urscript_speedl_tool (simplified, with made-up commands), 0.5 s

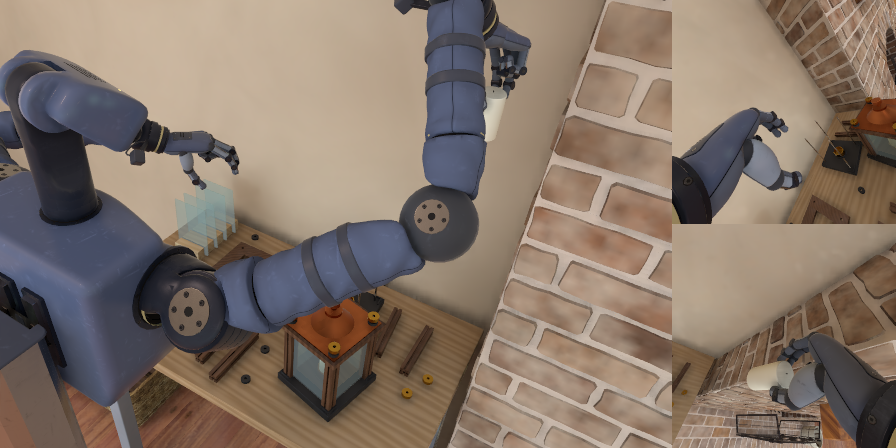R 275 360 831, 25 97 -6, 67 -13 73, 37, tips 15 20 124, 24 72 125, 6 72 125, -10 42 57, -21 40 53. L -217 691 1057, 45 88 11, -86 47 -22, 66, tips 15 -6 124, 24 -87 125, 6 -87 125, -10 -41 66, -22 -39 60. Base. Camera 1994, 4 61 79, 100 -7 0

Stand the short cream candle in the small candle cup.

right: speedl(in_tool([-0.111, -0.048, 0.165, -0.21, 0.14, -0.31]), a=5)
right: rq_move(196)
right: set_thumb([0.000, 0.000, 0.000])
right: set_index([0.000, 0.000, 0.000])
right: set_middle([0.000, 0.000, 0.000])
right: set_ring([0.000, 0.000, 0.000])
right: set_little([0.000, 0.000, 0.000])
left: speedl(in_tool([0.000, 0.000, 0.000, 0.00, 0.00, 0.00]), a=5)
left: rq_move(81)
left: set_thumb([0.000, 0.000, 0.000])
left: set_index([0.000, 0.000, 0.000])
left: set_middle([0.000, 0.000, 0.000])
left: set_ring([0.000, 0.000, 0.000])
left: set_little([0.000, 0.000, 0.000])
set_base([0.000, 0.000, 0.000])
